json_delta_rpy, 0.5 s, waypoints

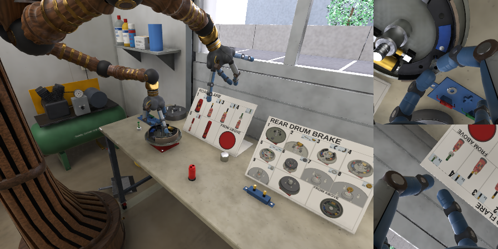R 739 -621 402, 47 -27 -84, 27 95 -16, 14, tips 0 -17 179, 146 0 157, 0 17 179, -146 0 158. L 545 -249 110, 0 -2 -100, -99 14 0, 11, tips 0 16 163, 127 0 172, 0 -15 163, -128 0 172. Base. Camera -39 -1125 653, 61 64 -47, 72 -69 0

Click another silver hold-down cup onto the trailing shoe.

{"right": {"position": {"x": 0.3, "y": -1.4, "z": -1.2}, "rotation": {"roll": 0.1, "pitch": 0.0, "yaw": 0.0}, "index": {"index_x": 0.0, "index_y": 0.0, "index_z": -0.1}, "middle": {"middle_x": 0.0, "middle_y": -0.1, "middle_z": 0.0}, "ring": {"ring_x": 0.1, "ring_y": 0.0, "ring_z": 0.0}}, "left": {"position": {"x": 1.4, "y": -2.2, "z": -6.1}, "rotation": {"roll": -1.8, "pitch": 0.1, "yaw": 0.0}, "grip": 0.00, "thumb": {"thumb_x": 0.0, "thumb_y": -7.8, "thumb_z": -5.7}, "index": {"index_x": 2.7, "index_y": 0.0, "index_z": -1.6}, "middle": {"middle_x": 0.3, "middle_y": 11.0, "middle_z": -8.0}, "ring": {"ring_x": -0.7, "ring_y": 0.0, "ring_z": -0.5}}, "base": {"forward": 0.0, "left": 0.1, "turn_left": 0.0}}
